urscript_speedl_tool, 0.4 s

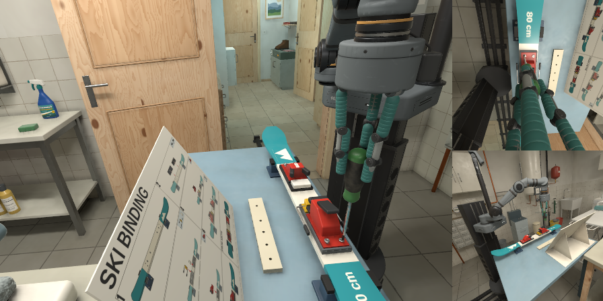R 206 230 371, 1 100 1, -69 1 -73, 31. Base. Camera 471, -3 45 89, 100 7 0

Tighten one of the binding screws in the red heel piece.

speedl(in_tool([-0.001, 0.000, 0.011, 0.00, 0.01, -0.05]), a=5)
rq_move(224)
set_base([0.000, 0.000, 0.000])
